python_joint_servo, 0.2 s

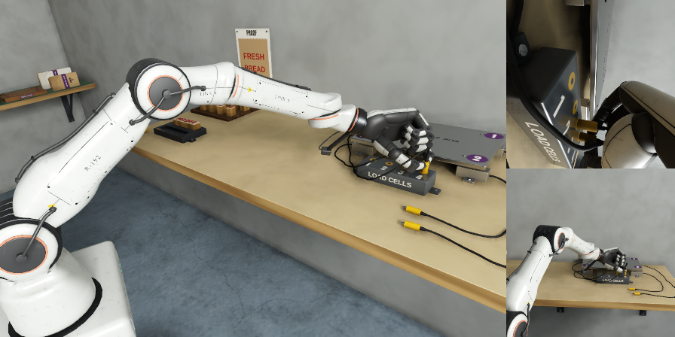R joints -3 48 66 -96 39 24, 928 -137 58, 23 -82 -52, 97 23 7, 0, tips 22 52 155, 26 79 157, 9 64 88, -14 61 79, -32 59 72. Torso joints 402. Camera 235 -638 475, 36 81 -45, 89 -45 -9
arm.servo_j([-0.046, 0.840, 1.150, -1.669, 0.685, 0.416])
arm.gripper.move(0.000)
arm.move_thumb(0.022, 0.052, 0.155)
arm.move_index(0.026, 0.079, 0.157)
arm.move_middle(0.009, 0.064, 0.088)
arm.move_ring(-0.014, 0.061, 0.079)
arm.move_little(-0.032, 0.059, 0.072)
torso.move(0.402)

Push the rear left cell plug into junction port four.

arm.servo_j([-0.046, 0.837, 1.150, -1.671, 0.685, 0.417])
arm.move_thumb(0.027, 0.074, 0.143)
arm.move_index(0.030, 0.056, 0.144)
arm.move_middle(0.009, 0.065, 0.086)
arm.move_ring(-0.015, 0.062, 0.077)
arm.move_little(-0.032, 0.060, 0.070)
